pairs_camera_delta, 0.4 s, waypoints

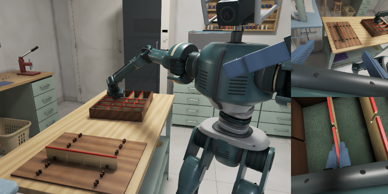R -190 22 1496, 11 55 83, 98 7 -17, 4. L 153 -51 315, -68 25 68, 64 -25 73, 110. Base. Camera 523, 0 -95 -31

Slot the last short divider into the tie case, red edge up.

R: position x=+0 y=+0 z=+0 grip=+10 | L: position x=+0 y=+0 z=+0 | base forward=+0 left=+0 turn_left=+0.0
